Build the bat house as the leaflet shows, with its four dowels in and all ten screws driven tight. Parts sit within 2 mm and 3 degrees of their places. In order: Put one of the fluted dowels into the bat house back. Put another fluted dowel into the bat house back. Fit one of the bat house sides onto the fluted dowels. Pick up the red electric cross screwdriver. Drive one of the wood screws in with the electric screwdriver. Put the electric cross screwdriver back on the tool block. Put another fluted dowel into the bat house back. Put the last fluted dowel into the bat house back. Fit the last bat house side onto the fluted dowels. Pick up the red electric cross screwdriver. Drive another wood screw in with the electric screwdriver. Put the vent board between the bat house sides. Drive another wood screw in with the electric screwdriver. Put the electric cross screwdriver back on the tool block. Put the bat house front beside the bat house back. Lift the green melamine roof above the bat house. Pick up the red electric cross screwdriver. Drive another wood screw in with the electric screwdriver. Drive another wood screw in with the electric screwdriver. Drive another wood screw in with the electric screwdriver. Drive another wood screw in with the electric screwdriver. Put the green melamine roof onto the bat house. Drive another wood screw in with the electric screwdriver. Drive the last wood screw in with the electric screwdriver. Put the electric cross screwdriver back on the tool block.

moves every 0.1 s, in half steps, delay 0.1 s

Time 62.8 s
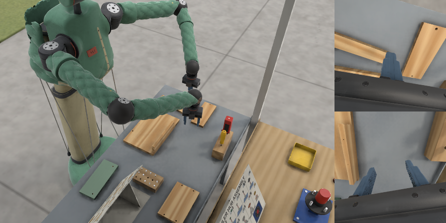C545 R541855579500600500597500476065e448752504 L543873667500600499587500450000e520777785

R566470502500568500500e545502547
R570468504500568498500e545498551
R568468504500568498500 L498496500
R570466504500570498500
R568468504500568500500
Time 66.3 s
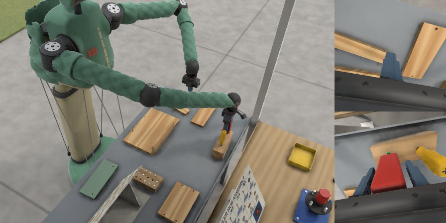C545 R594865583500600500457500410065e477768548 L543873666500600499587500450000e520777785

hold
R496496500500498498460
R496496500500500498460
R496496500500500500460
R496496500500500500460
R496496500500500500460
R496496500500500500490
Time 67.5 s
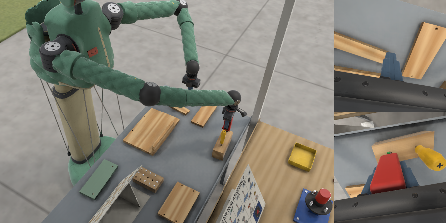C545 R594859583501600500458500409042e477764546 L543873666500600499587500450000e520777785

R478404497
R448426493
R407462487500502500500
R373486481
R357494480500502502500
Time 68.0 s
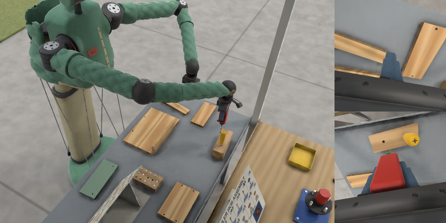C545 R581842582502600499457500410042e471749533 L543873666500600499587500450000e521777784

R357496484502504502500
R355498483
R359498482e436482430
R357498480500502502500e434480434
R362496470e430484436
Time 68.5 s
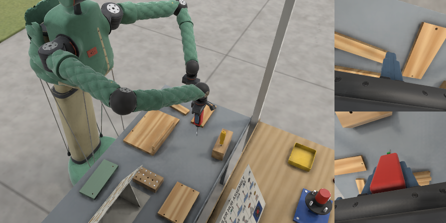C545 R545842577502600499455500411042e451740507 L543873666500600499587500450000e520777785

R367496450500504502500e416492429
R378496425e410494431
R396498402e404500432
R410498387500502502500e398502434
R417498379500504502500e399506442
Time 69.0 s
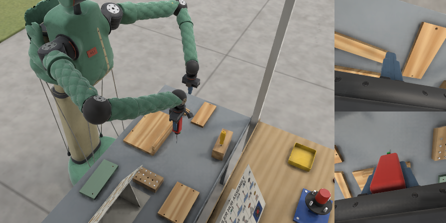C545 R515842559501600499453500412042e427735488 L543872666500600499587500450000e520777785

R421496379e397504448 L498498500
R421498381500502500500e393508452
R423498381500502500500e394508458
R425496385500504500500e400508466
R434508400e417512475
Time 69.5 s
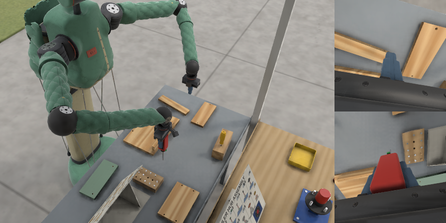C545 R496842528501600500451500413042e397735473 L543872666500600499587500450000e520777785

R450530427
R471540456
R487536481
R496520496
R498506502
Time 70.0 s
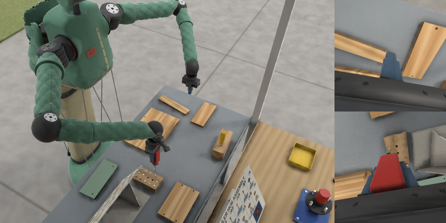C545 R487850514500600500450500413042e382739469 L543873666500600500587500450000e520777785

hold
R496494502
hold
hold
R500506502
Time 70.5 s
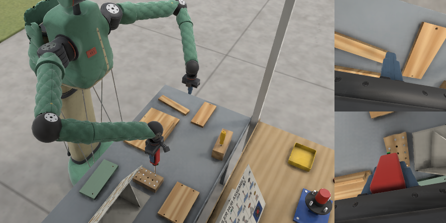C545 R487851514500600499450500413042e382740469 L543873666500600499587500450000e520777785

R500514504
R500518504
R498514502
R498512500
R496510500
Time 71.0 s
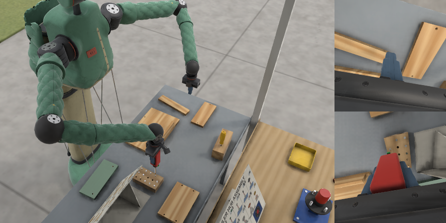C545 R487855515500600500450500413042e384742469 L543873666500600499587500450000e520777785

R496506500
hold
hold
hold
hold
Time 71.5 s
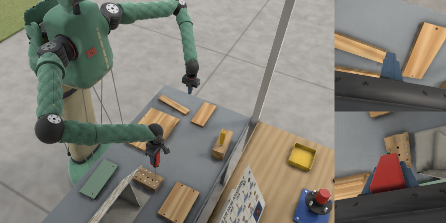C545 R487856515500600499450500413042e384742469 L543873666500600499587500450000e520777785

R496494500 L489496485500500500540
R496482500e508494502 L478496465500500500540
R498462500e506482502 L458494433500500500540
R498444500e500478502 L441494404500500500537
R496440500e498476502 L432494388
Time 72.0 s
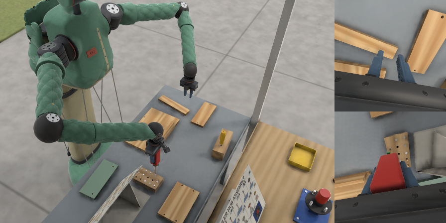C545 R488851515500600499450500413042e383740469 L537872657499600499587500450040e523779779

R496448500 L429496380
R498456500 L425492373
R496474500 L425496377e540544366
R498484500 L425496375e536538358
R498490500 L427494376
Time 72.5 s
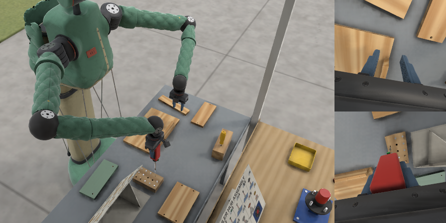C545 R487841515500600500450500413042e380735469 L518872621499600500587500450045e537792744

L431494380
L431498384
L443518409
L460536438e495532416
L480540471
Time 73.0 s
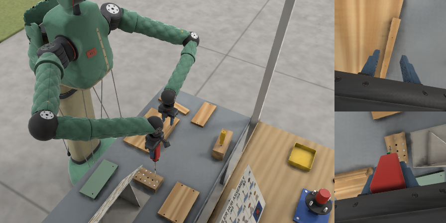C545 R487842514500600500450500413042e380735469 L504874596500600500587500450045e539800718

L492530492
L498516504
L498506504
hold
hold
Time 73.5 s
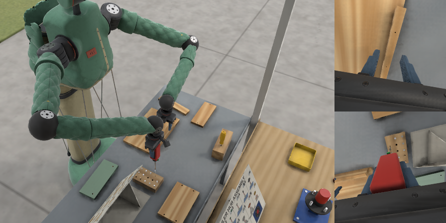C545 R487841514500600500450500413042e380735469 L502880594499600500587500450045e538803713

hold
L500496502
R500494506 L502496504
R502494508 L502496506
hold
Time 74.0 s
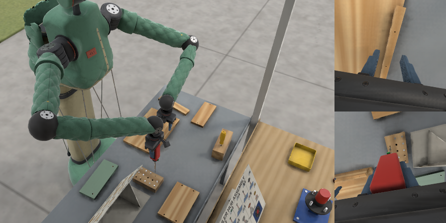C545 R487841514500600500450500413042e380735469 L502880594500600500587500450045e538803713

hold
hold
L498510502
L498524502500500498500
L498540504
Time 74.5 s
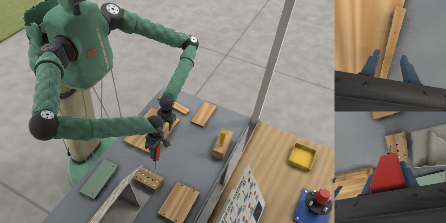C545 R487841515500600500450500413042e380735469 L502881594500600500587500450045e538804713

L500548504
L500554504
L500552502
L500538504
L498526504
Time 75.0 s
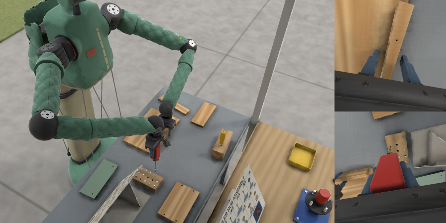C545 R488841515500600500450500413042e380735469 L502894594500600500587500450045e536810712

L500510502
hold
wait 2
L498498502500500500460
L498498502500500500460
L498498502500500500460
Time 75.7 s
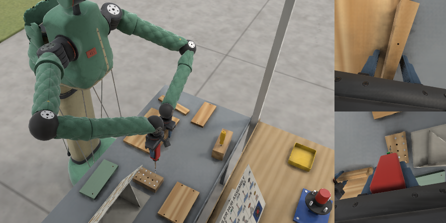C545 R487841515500600500450500413042e380735469 L502897594500600500587500450045e535811712

L500498504500500500460
hold
hold
R502492504502496496500 L500488504
R508490504505490490500 L500472502
R516486505511480479500 L500444502e513474491
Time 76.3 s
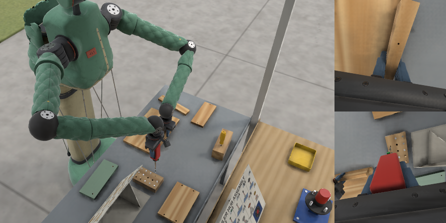C545 R488841515501600500451501413042e380735469 L502897594500600500587500450018e535811712

R524480505520468467500 L496416502502500502500e519460491
R528474506525460457500 L496398502
R530472506525456453500 L498386502500500502500
R532472506525456453500 L502396500494504500500
R532470508527454453500 L506412496482510493500
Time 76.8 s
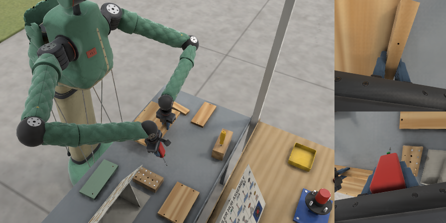C545 R494837516526594521481526405042e366742466 L502878594503600499587497450018e539802714

R532470508527454453500 L508432496475516488500
R529468510527454451500 L510446497473518486500
R529468510527454451500 L508452496473518486500
R526468506527456453500 L508456494471516486500e500486538
R524468505527454453500 L506456494471518486500
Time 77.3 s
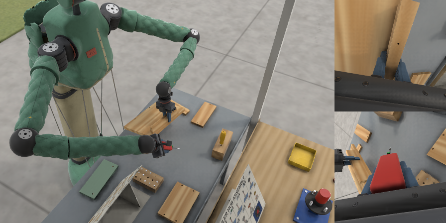C545 R502831517544570556534545417042e357758465 L505861592514596476578474442018e540796723

R524466507527454451500 L506454496471518486500
R522466507527454451500 L508454498473518486500
R520468507527456453500e565570516 L508454496471518486500
R518468505527454453500e577570521 L506452496471518484500
R518466505527454453500e589568525 L506452498471518484500
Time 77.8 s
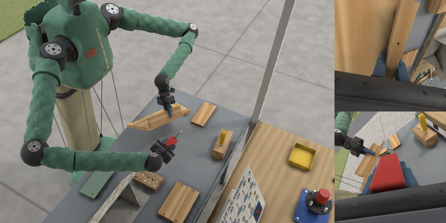C545 R508823518537536586579537451042e363777467 L507851590522583448562447442018e538794737

R516470507527456455500e596566530 L504454498471518484500
R515470513527454455500e608560534 L506452496469518484500
R512474531522460459500 L504452498469518484500
R509478557516470469500 L504450498471518484500
R502486566509482482500 L504450498471518484500
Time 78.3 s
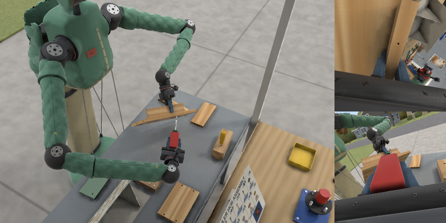C545 R512816520507505600599508492042e382791474 L509840588523561424542423451018e534795750

R497490554 L502450498469518484500
R498494530502498498500 L502450500469518484500
L502452500469518484500
L504452498469516484500
L504452496469516484500
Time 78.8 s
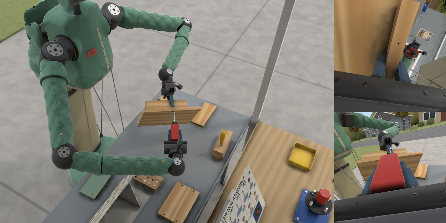C545 R513815531499499600600500501042e387795476 L510828587516534407522407470018e528799761

R498496502 L502450498469518482500
L502450500469518482500
L502456502471514484500
L500466504477510491500
L500478504484506493500
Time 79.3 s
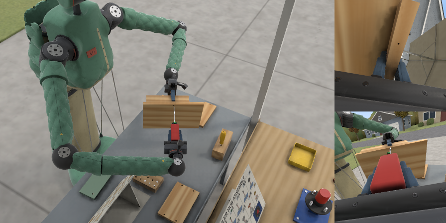C545 R513815530499500600600500501042e387795476 L512817586504506400503400494017e520810767

L498488502
hold
hold
hold
L498492502
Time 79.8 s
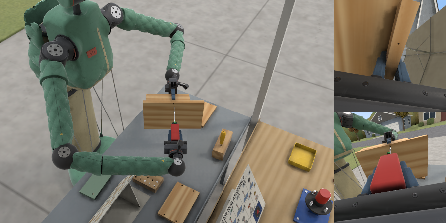C545 R513815530499500600600500501042e387795476 L512815586502501400500400499017e516814767

hold
R496494502 L496492502
L496492500496500502500
hold
hold
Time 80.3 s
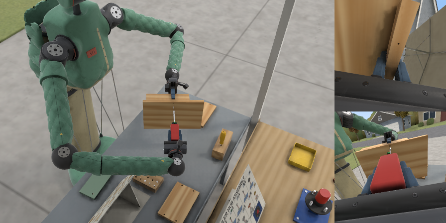C545 R512815530499500600600500501042e386795476 L511814586501500400501400500017e516815767

R498496502
hold
R496494506
R496490508
R495490512
R497492512
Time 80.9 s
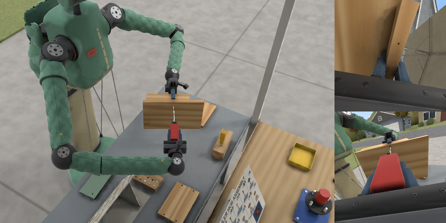C545 R512814531499500600600500501042e386795476 L511814586501500400501400500017e516815767

R497496514
R497496514
R497496516
R497494514
R497494514
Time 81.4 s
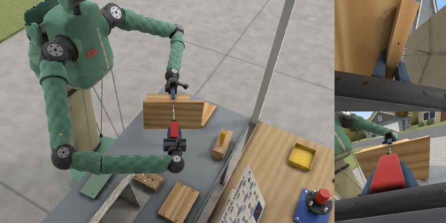C545 R512814534499500600600500501042e386795476 L511814586501500400501400500017e516815767

R497496514e520500505
R499496514
R499496514
R497496514
R497496514
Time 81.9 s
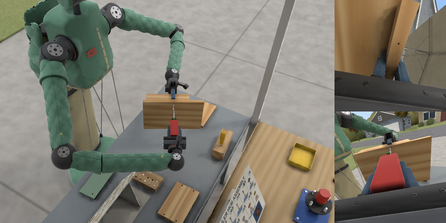C545 R512814538499500600600500501042e386795476 L511814586501500400501400500017e516815767

R497494514
R497496514
R497496514
R499496514
R499494514
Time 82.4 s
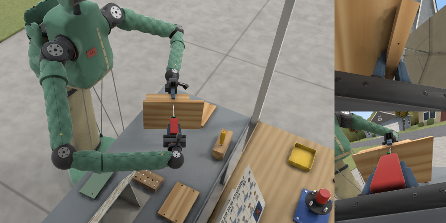C545 R512814540500500600600500500042e386795476 L511814586501500400501400500017e516815767

R498496502 L498494502
hold
hold
hold
hold
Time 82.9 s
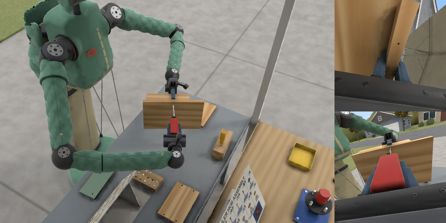C545 R512814540499500600600500501042e386796476 L511814586501500400501400500017e516815767

hold
hold
R498494506
R497494512
R497494516
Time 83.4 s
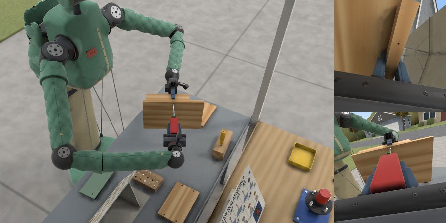C545 R512814541500500600600500500042e386796476 L511814586501500400501400500017e516815768

R497496520
R497496524
R498496526
R498496528
R496496528
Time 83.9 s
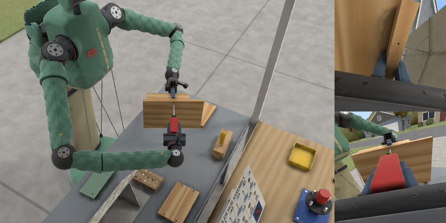C545 R512814542500500600600500500042e386796476 L511814588502500400501400500017e515815769

R496496528
R496494528
R498494530
R498494530
R498496530
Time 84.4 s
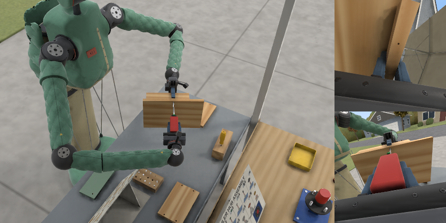C545 R512814543500500600600500500042e386796476 L511814588502500400501400500017e515815770

R496496530
R496496532
hold
R498494530
R498494530
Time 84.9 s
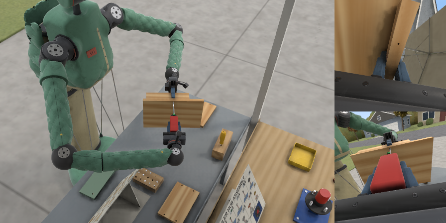C545 R512814544500500600600500500042e386796477 L511814588502500400501400500017e515815770

R498494532
hold
R496496532
hold
R496494532
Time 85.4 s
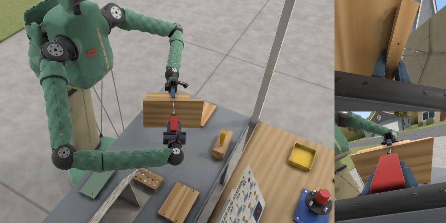C545 R512814545500500600600499500042e386796477 L511815589502500400502400500017e515815770

R498494532
hold
hold
hold
hold
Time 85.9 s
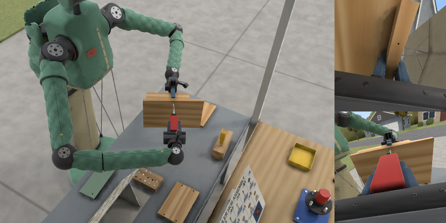C545 R512814545500500600600499500042e386797477 L511815589502500400502400500017e515815770

R496494530
R496494532
hold
R496496532
hold
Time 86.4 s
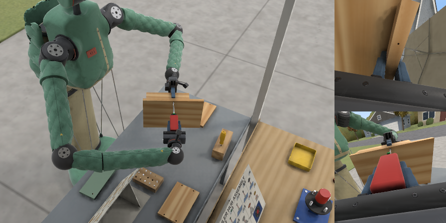C545 R512814545500500600600499500042e386797477 L511814589502500400502400500017e514815770

R498496532
R498494532
hold
R496494532
hold
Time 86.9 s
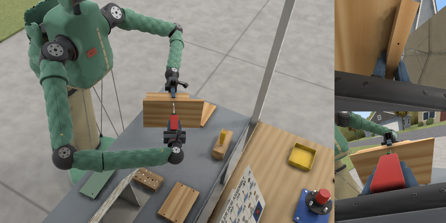C545 R512814546500500600600499500042e386797477 L511815589502500400502400500017e514815770

R496496532
R496496532
hold
R498494532
hold
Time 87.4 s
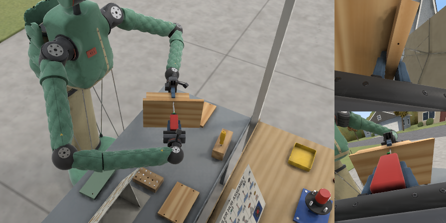C545 R512814546500500600600499500042e386797477 L511815589502500400502400500018e514815770

R496494532
R496496532
R496496532
hold
R496494532
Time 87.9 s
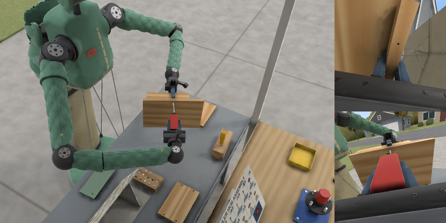C545 R512814547500500600600499500042e386797477 L511815589502500400502400500018e514815770

hold
hold
hold
R498496530
hold
